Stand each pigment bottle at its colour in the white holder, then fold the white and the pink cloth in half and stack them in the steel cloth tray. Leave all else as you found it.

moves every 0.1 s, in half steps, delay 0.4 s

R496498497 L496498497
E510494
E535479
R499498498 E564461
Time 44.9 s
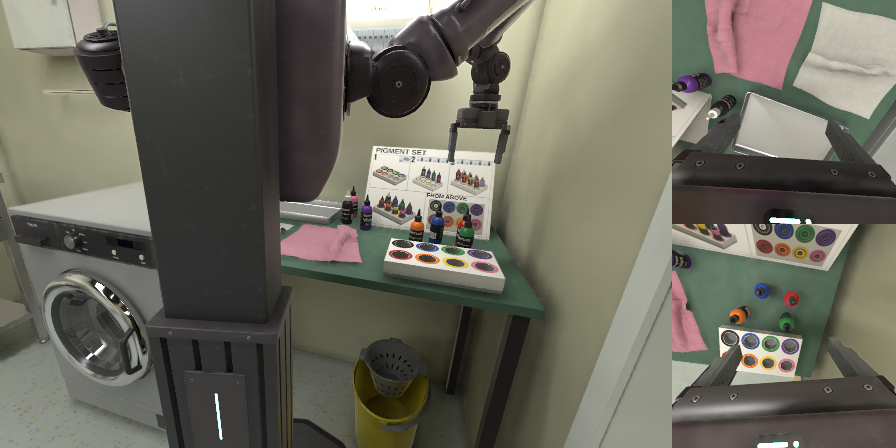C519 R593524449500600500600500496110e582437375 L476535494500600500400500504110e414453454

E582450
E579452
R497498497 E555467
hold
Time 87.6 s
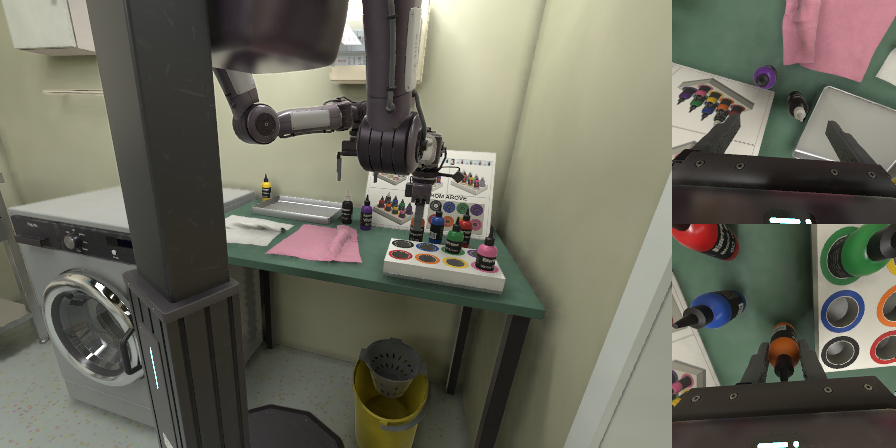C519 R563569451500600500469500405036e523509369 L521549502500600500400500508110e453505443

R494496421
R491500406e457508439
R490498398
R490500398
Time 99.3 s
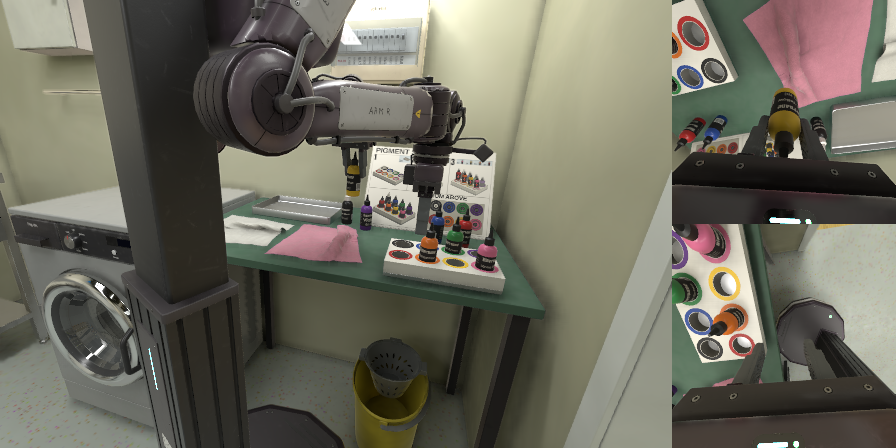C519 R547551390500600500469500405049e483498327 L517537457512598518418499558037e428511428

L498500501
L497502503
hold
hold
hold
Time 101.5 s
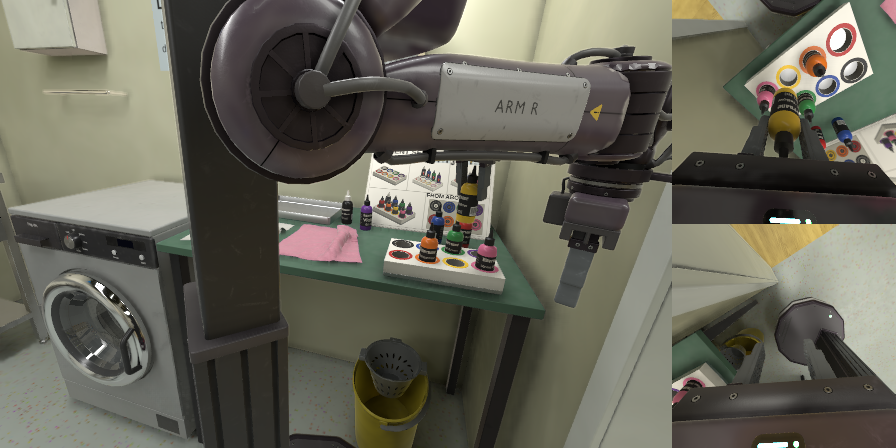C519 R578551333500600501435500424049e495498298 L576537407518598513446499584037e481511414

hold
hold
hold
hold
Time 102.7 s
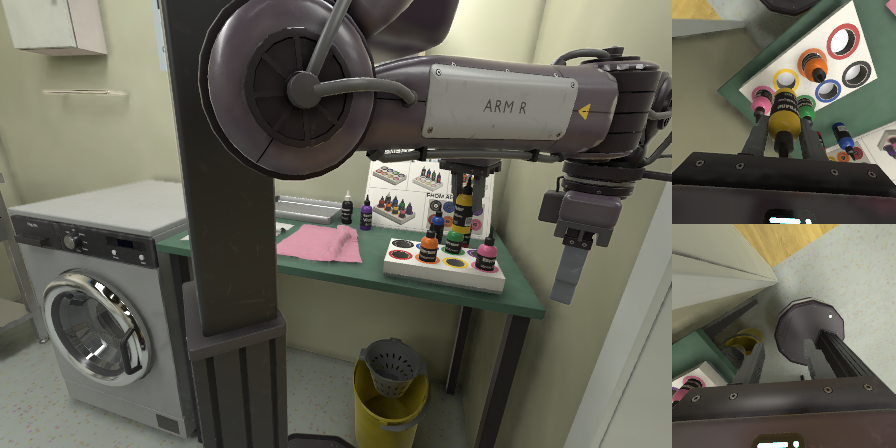C519 R578551334500600500436500423049e495498299 L575548408518598513446499584037e480510419

L497516501
hold
hold
L501508498
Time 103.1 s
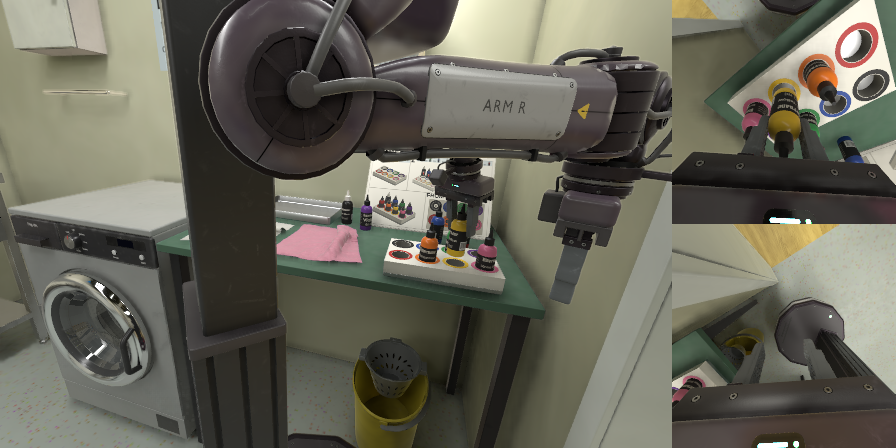C519 R578551334500600500436500423049e495498299 L575560409518598512446499584037e479509425

L504520500
L502528501
L498532499
L498532499
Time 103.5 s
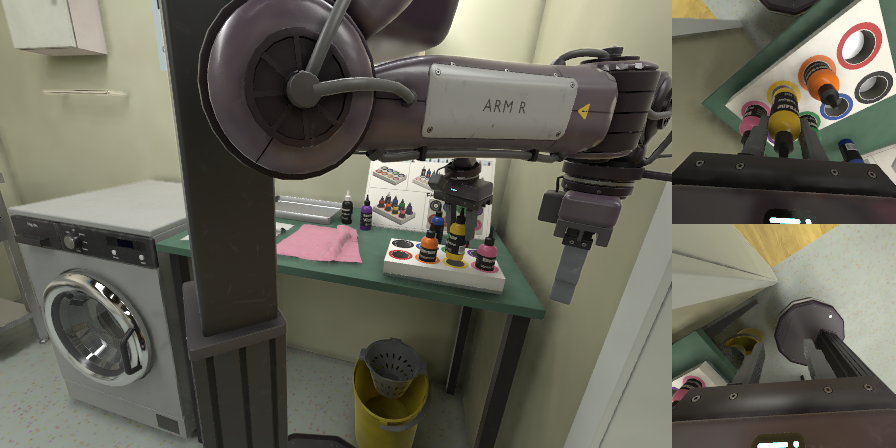C519 R578551334500600500436500423049e494498299 L575561409518598512446499584037e479509425

L498530499500500500512
L498518499
L498506499
hold
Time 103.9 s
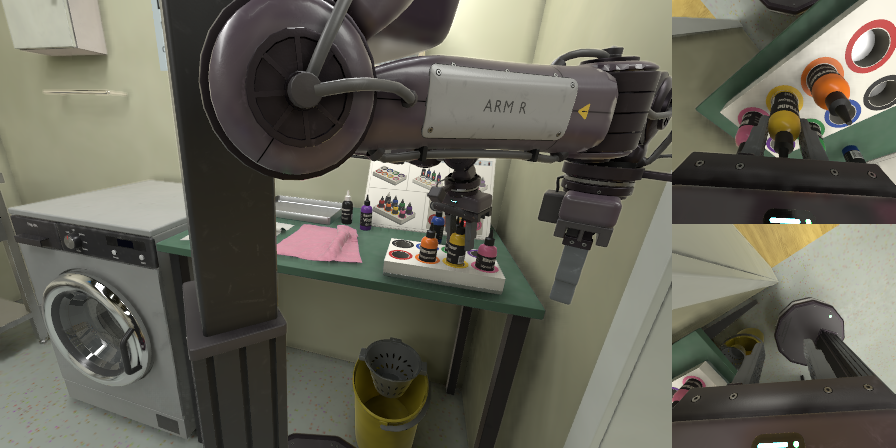C519 R578551334500600500436500423049e495498299 L576568409518598513446499584037e481509428

hold
hold
hold
hold
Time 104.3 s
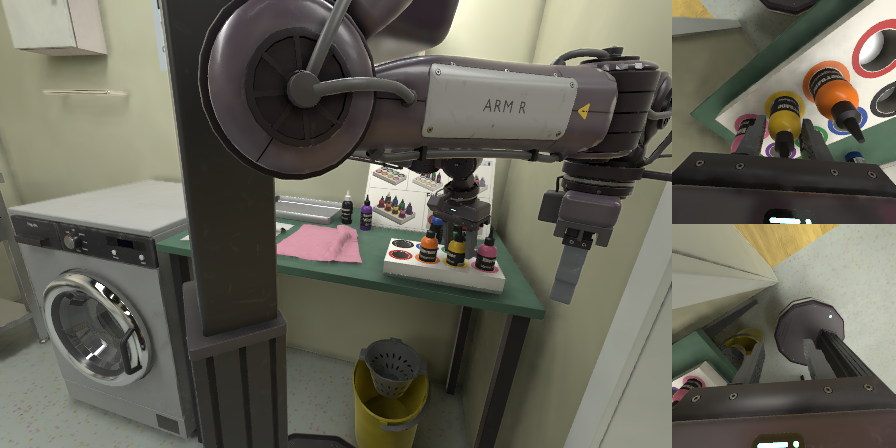C519 R578551334500600500436500423049e494498299 L576571409518598513446499584049e481509429

L498480499496500503500
L499458497493500510500
L497434496489500517500
L496422498487500520500
L499432506488500518500
L505452516492498516507
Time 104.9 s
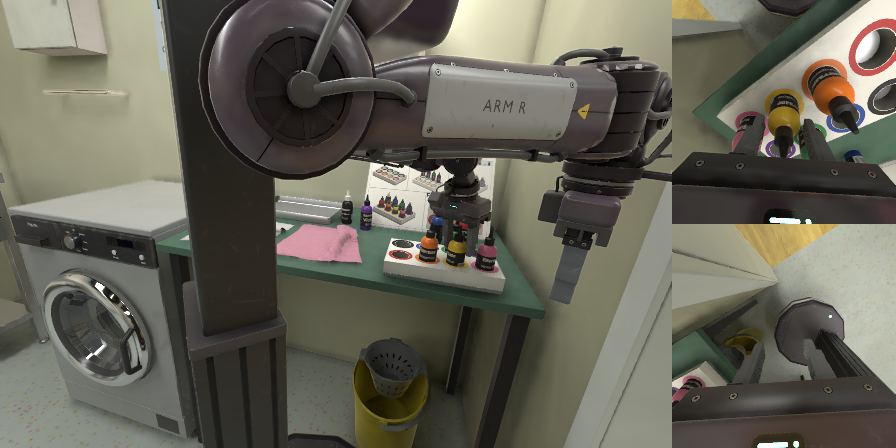C519 R578551334500600500436500423049e495498299 L576567409515598510446500584049e481510423

L512472529495492509500
L517486541498484504500
L526498561500478500500
L535500580501476498500
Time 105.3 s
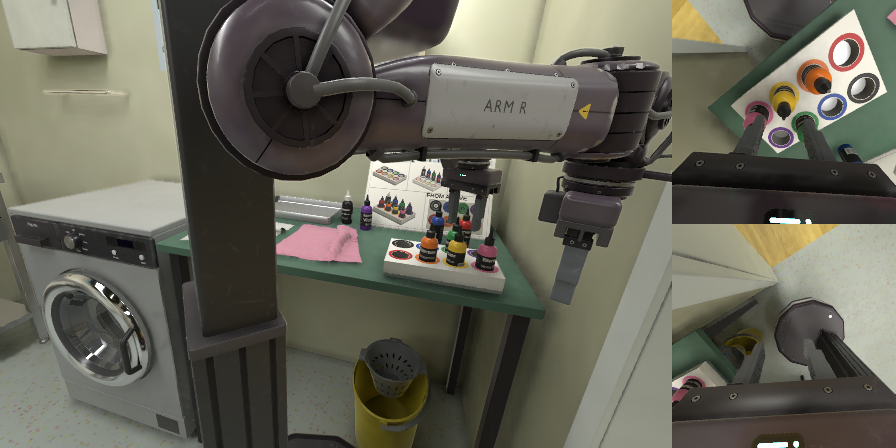C519 R578551334500600500436500423049e495498299 L576553410501600501446500584049e488510405

L539502589501474498500
L543502591500472500500
L543502591500472500500
L542502588501472498500
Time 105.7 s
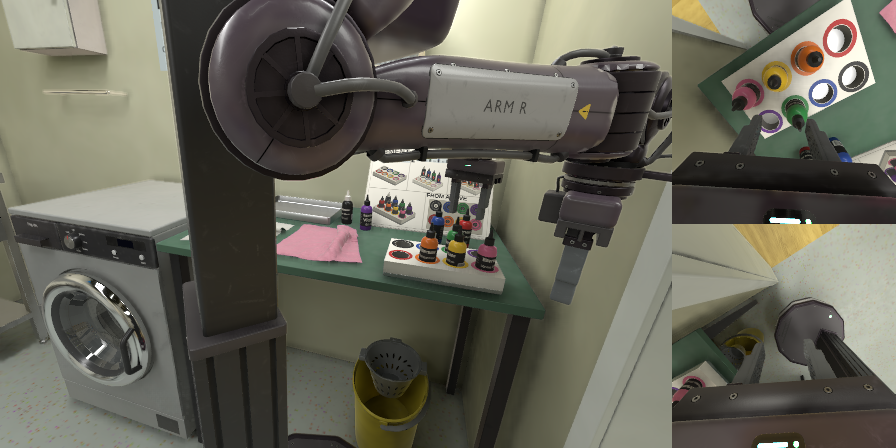C519 R578551334500600500436500423049e495498299 L582552423500600500434500575056e496510407

L540502587501474498500
L537502581501476498500
L527500564503480499500
L518500543502486501500
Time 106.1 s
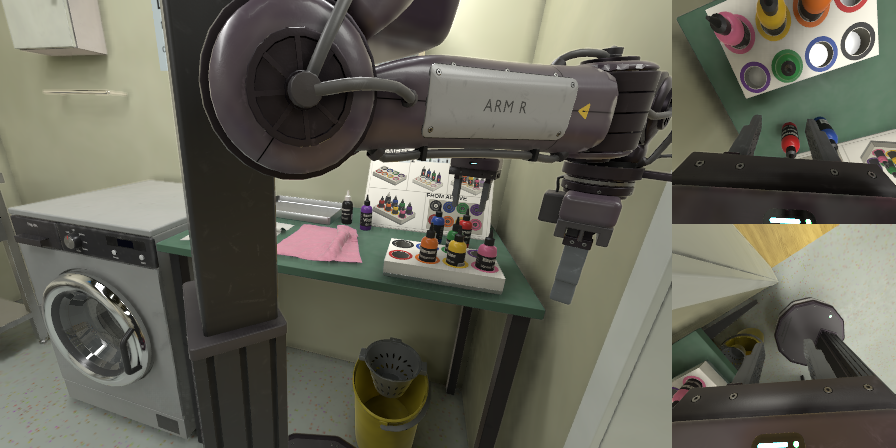C519 R578551334500600500436500423049e494498299 L592553443500600500419500559056e507506416

L508498520500494500500
hold
hold
L499498497
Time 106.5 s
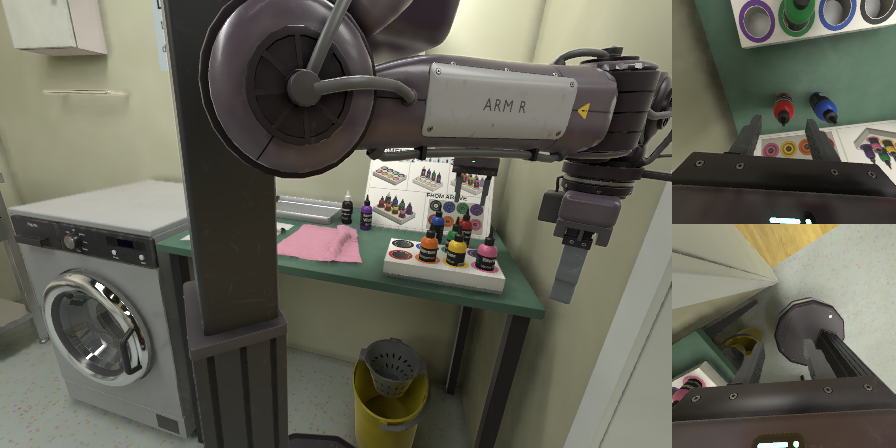C519 R578551334500600500436500423049e494498299 L599553457500600500411500547056e515502424

L500502500
L501512503
L501528503
L499548502
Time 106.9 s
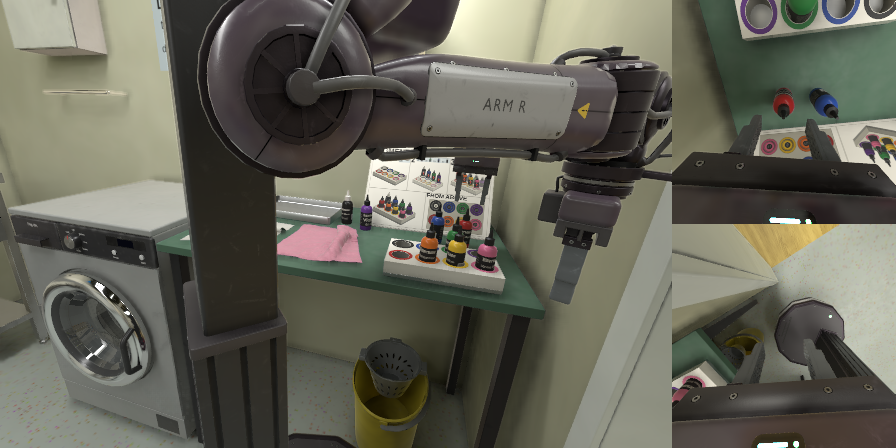C519 R577551334500600500436500423049e494498299 L599553458500600500411500546056e516502424

L500562500501500498500
L500562500
L498552499
L498540499
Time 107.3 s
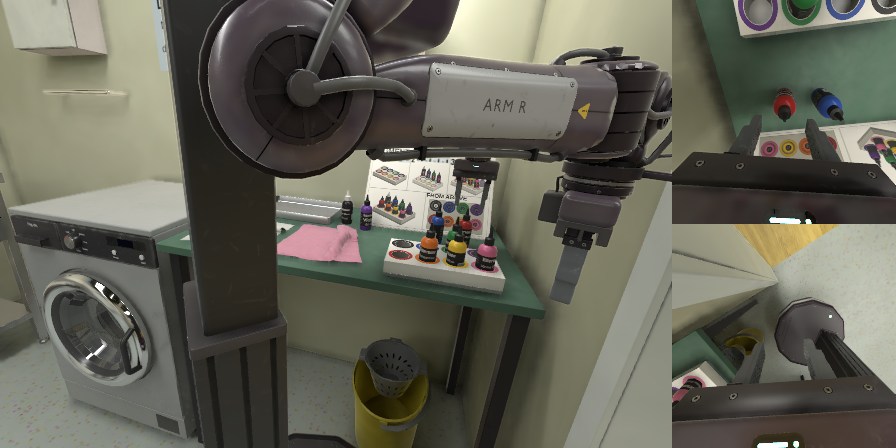C519 R578551334500600500436500423049e494498299 L600560459500600500411500546056e516501426

L498528499
L498514499
hold
hold
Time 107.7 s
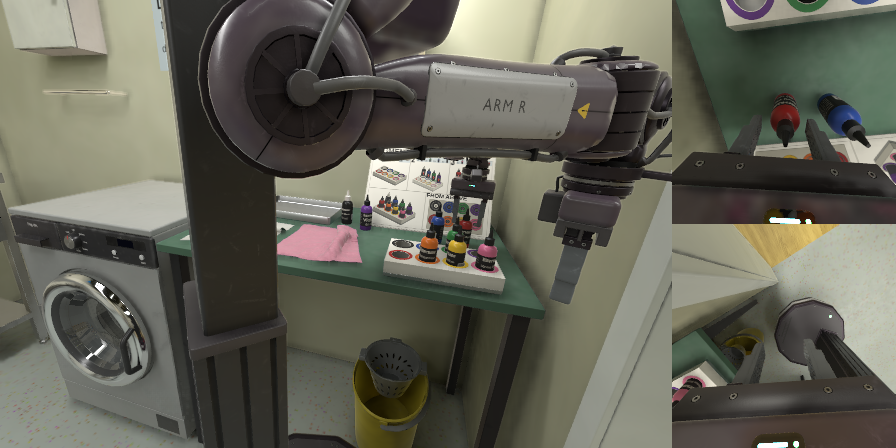C519 R578551334500600500436500423049e494498299 L600572459500600500411500546056e516500427

L498498499500500500477
hold
hold
hold
hold
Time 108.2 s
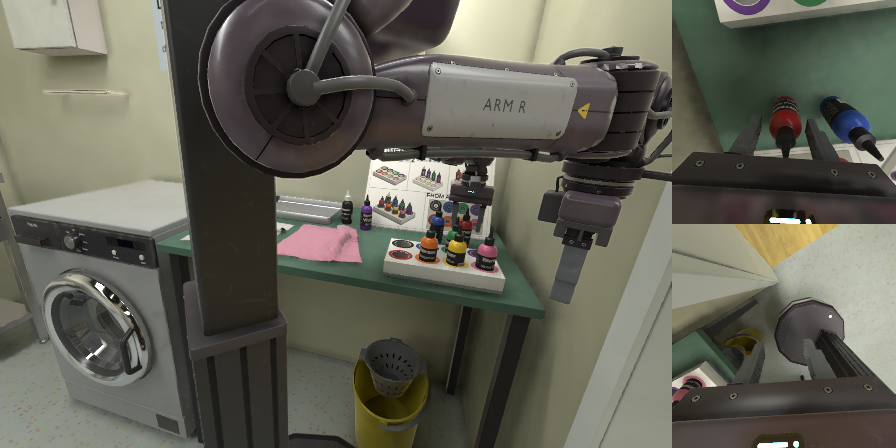C519 R578551334500600500436500423049e494498299 L600574459500600500411500546056e517500428

hold
hold
hold
L498500499500500500494
hold
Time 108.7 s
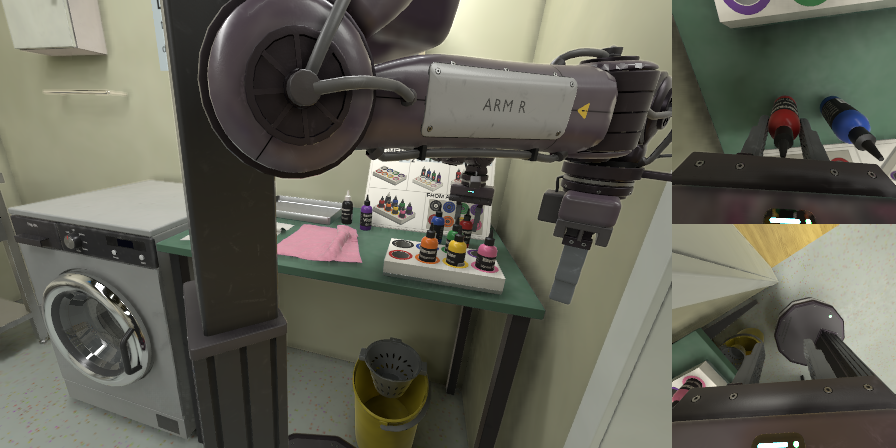C519 R578551334500600500436500423049e494498299 L600574459500600500411500546037e517500428

hold
L498478499
L496456498
L490448493
L482454488500496500500
L470468480500486500500
L460480469500478500500
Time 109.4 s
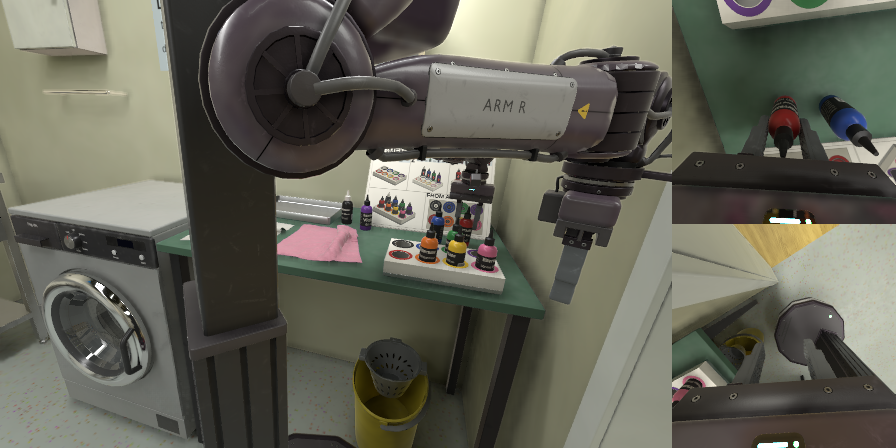C519 R578551334500600500436500423049e494498299 L600569459500600500411500546037e516501427

L444486457500472500500
L432488448500468500500
L438490454499472502500
L451494465499480502500
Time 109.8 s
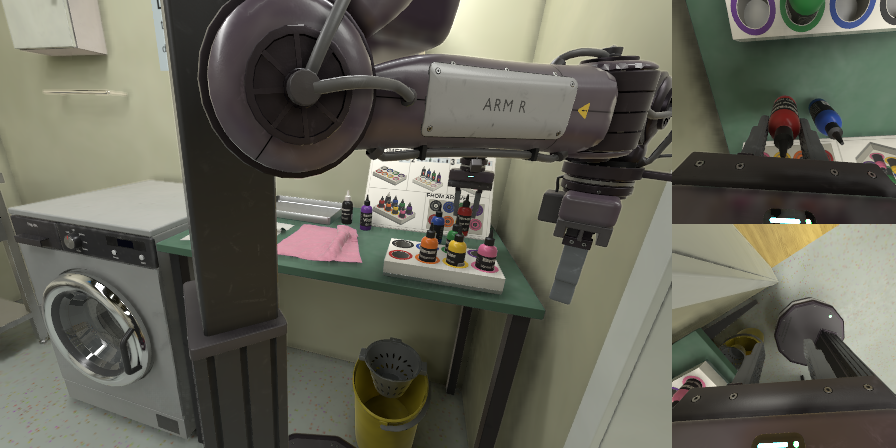C519 R578551334500600500436500423049e494498299 L594562454501600500407501537037e509505422

L453498466500478500500
L443500458500472500500
L431498450500466500500e430506474
L422498443500464500500e421502474
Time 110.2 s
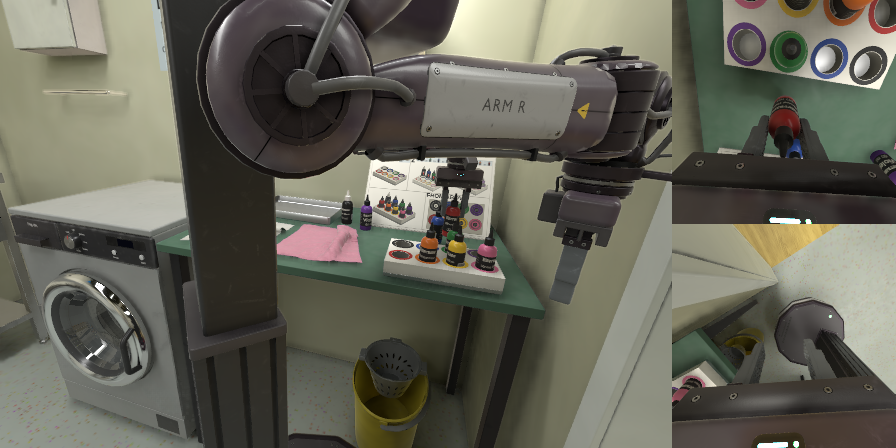C519 R577551334500600500436500424049e494498299 L581560445500600500402500518037e496509415

L418498441499462502500
L420500442499462502500
L424500444500464500500
L426500447500466500500
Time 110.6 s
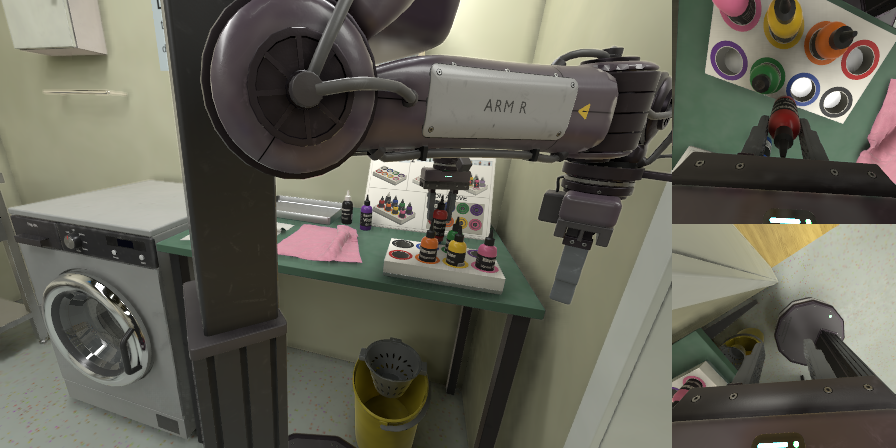C519 R578551334500600500436500423049e494498299 L567560434501600501400501493037e480511410

L441500457500472500500
L460500469499482502500
L479498484499490502500
hold
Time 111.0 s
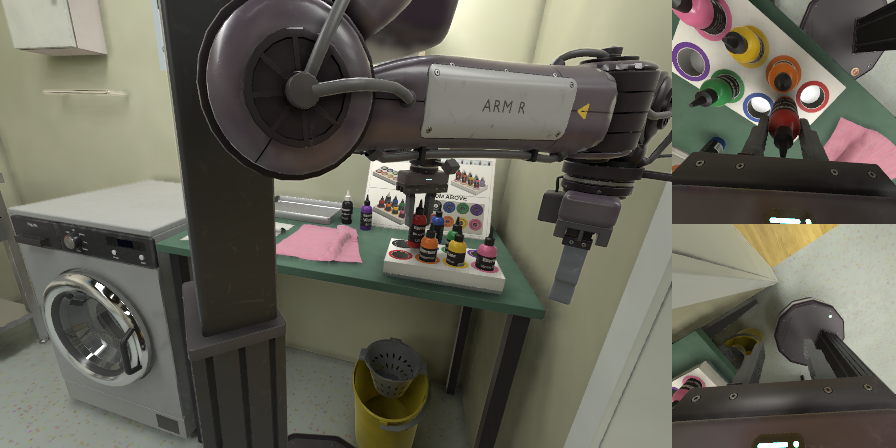C519 R578551334500600500436500423049e495498299 L550560422500600501406501466037e461508409

hold
hold
L496508500
L491520500
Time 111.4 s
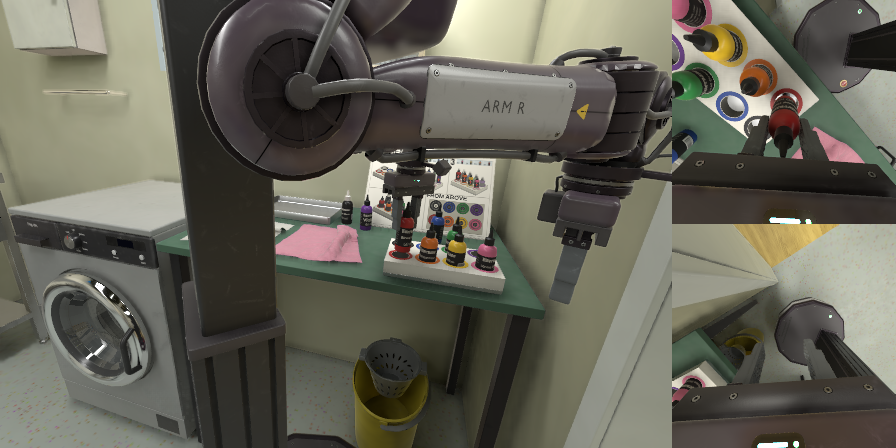C519 R578551334500600500436500424049e495498299 L545560418500600500410500457037e455506411

L491528500
L496530500
L498534499
L500532500
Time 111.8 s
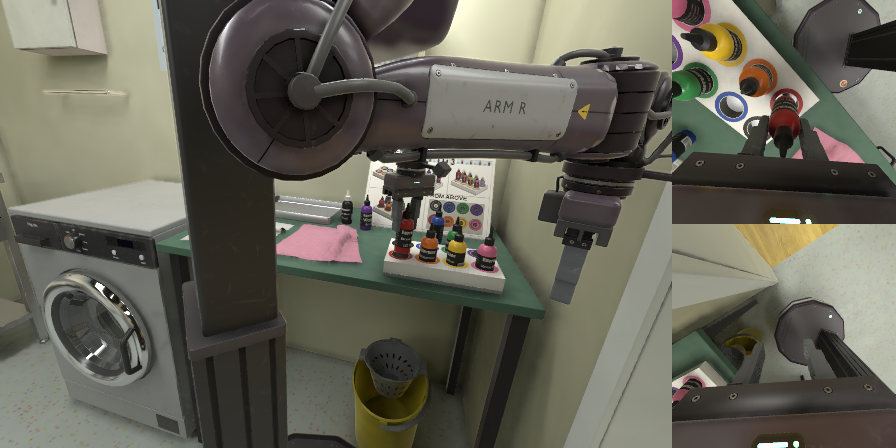C519 R578551334500600500436500423049e495498299 L544563418499600500409500458037e455506410

L498518499
L498504499
hold
hold
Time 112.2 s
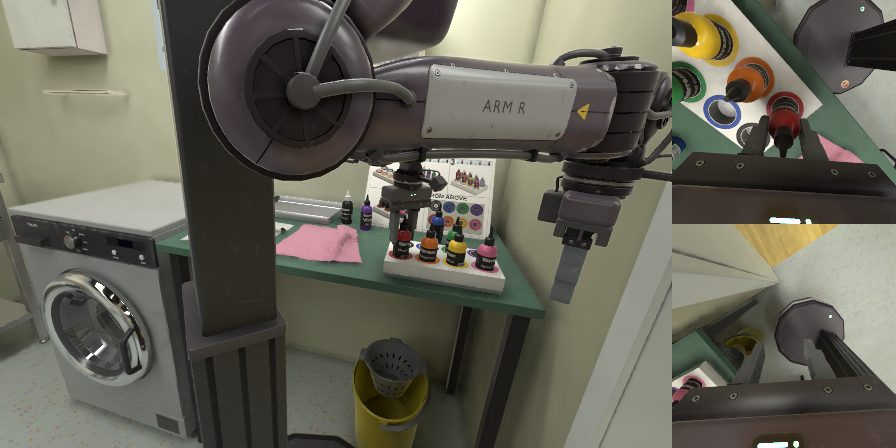C519 R578551334500600500436500423049e495498299 L544570418499600500409500457037e455506409

L498500499500500500512
hold
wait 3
L498500499
hold
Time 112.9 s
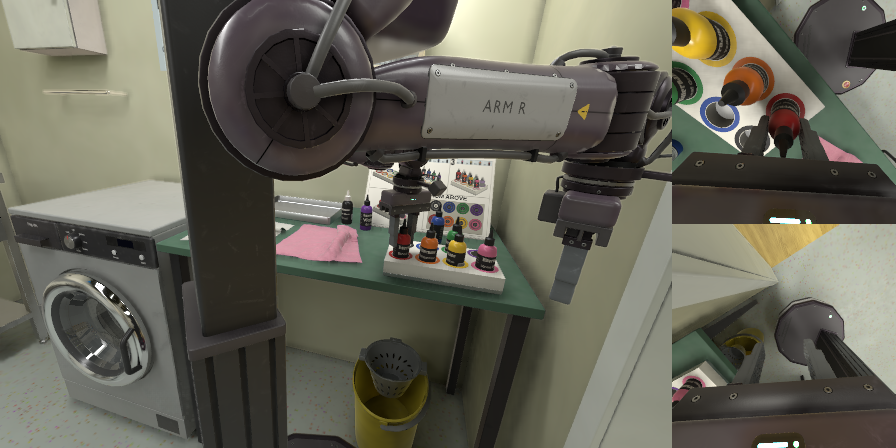C519 R578551334500600500436500423049e495498299 L544571418500600500409500458037e455506409

hold
hold
L498480499
L498458499
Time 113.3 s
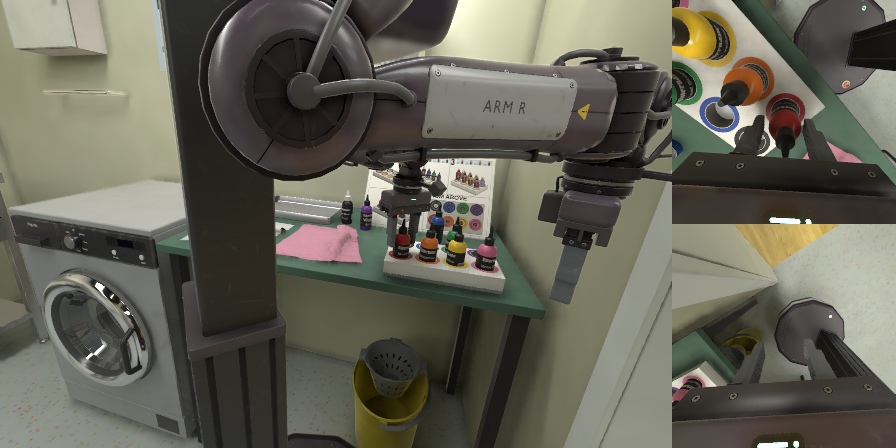C519 R578551334500600500436500423049e495498299 L544571418500600500409500458049e455506409

L498434499
L496422503500500500507
L494430520e498500495
L491452538e503500481
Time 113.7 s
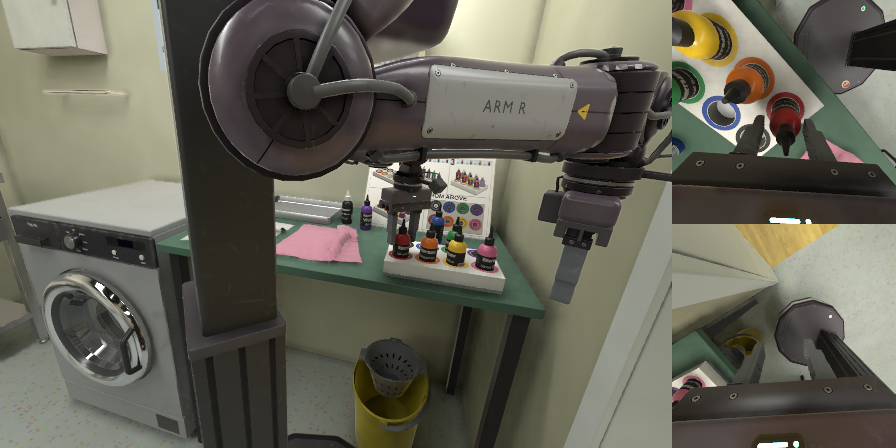C519 R578551334500600500436500423049e495498299 L544567418500600500409500458049e455506409

L488476561e507502470
L485494585
L481502596
L481502599
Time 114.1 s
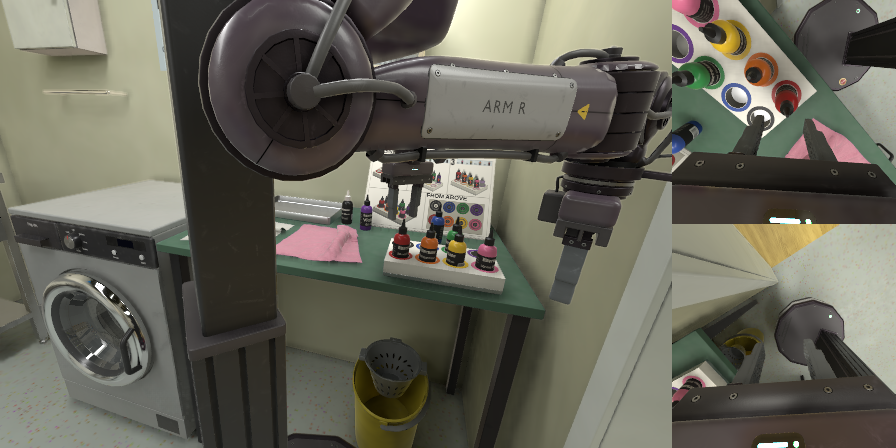C519 R578551334500600500436500423049e495498299 L543552422500600500409500458056e454505409

L481502599
L481502599
L481502601
L481502601
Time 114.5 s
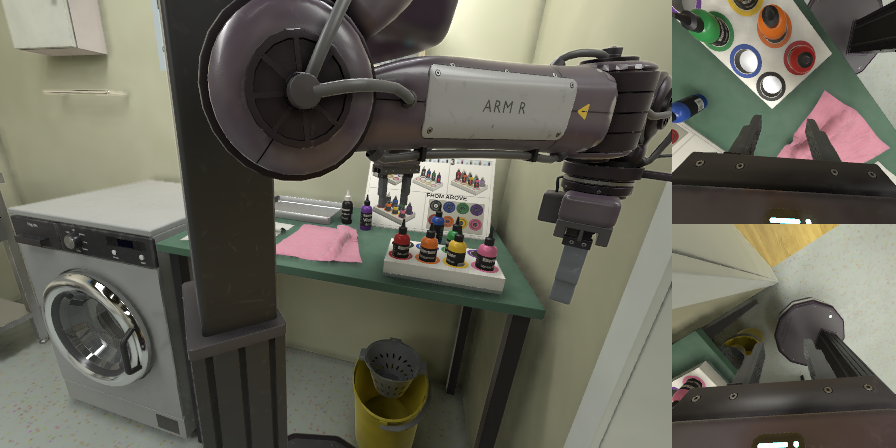C519 R578551334500600500436500423049e495498299 L540552442500600500409500458056e460507401

L481502599
L481500599
L482500597
L483500591501500498500
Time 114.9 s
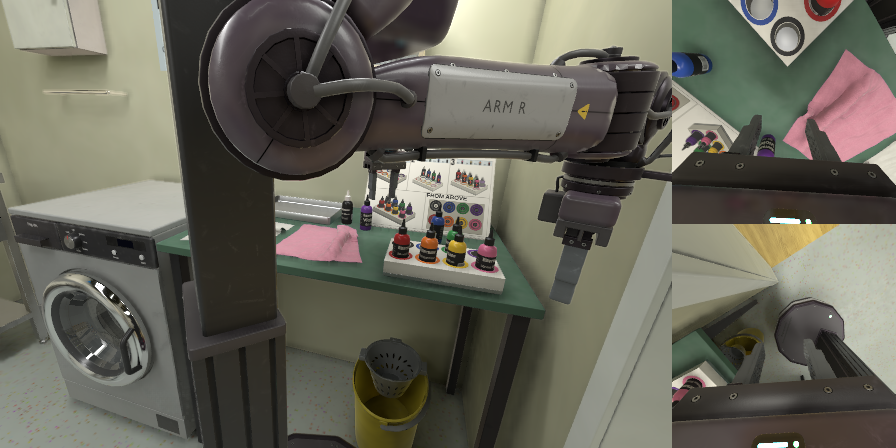C519 R578551334500600500436500423049e495498299 L536553464500600500409500458056e471510402

L486500569
L490500544
L493498521
hold
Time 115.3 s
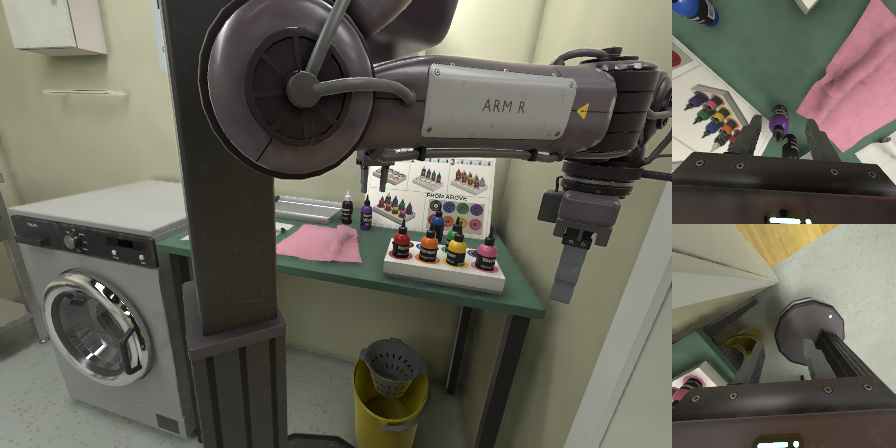C519 R578551334500600500436500423049e495498299 L532553486500600499409500458056e482511411

hold
hold
L501498498
hold
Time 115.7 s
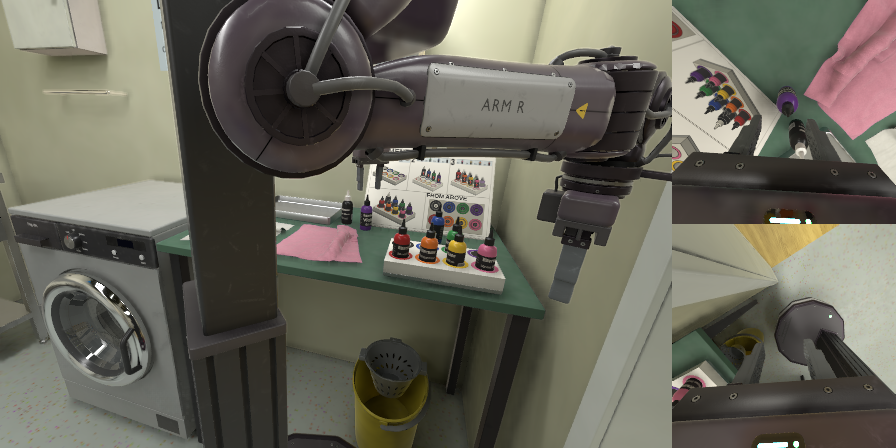C519 R577551334500600500436500424049e494498299 L531553492501600500409500458056e484511415

L501498498
L502498496
hold
hold
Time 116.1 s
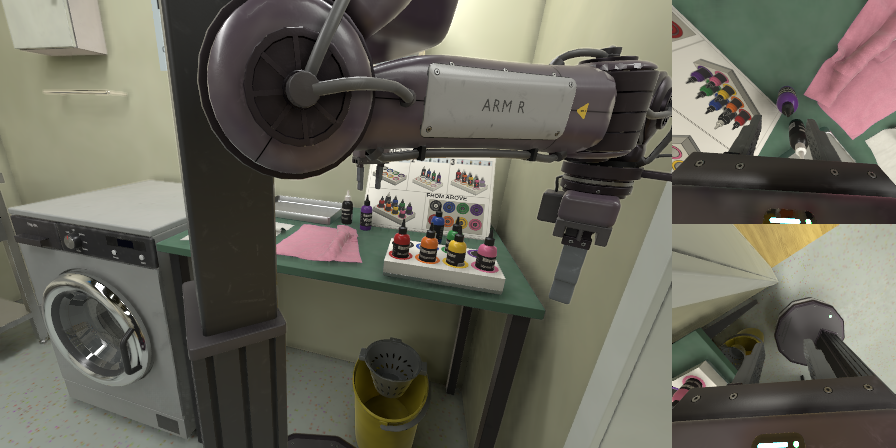C519 R577551334500600500436500423049e495498299 L531553492500600500409500458056e484511415

hold
L495512497
L491528495
L489548494
L491562495
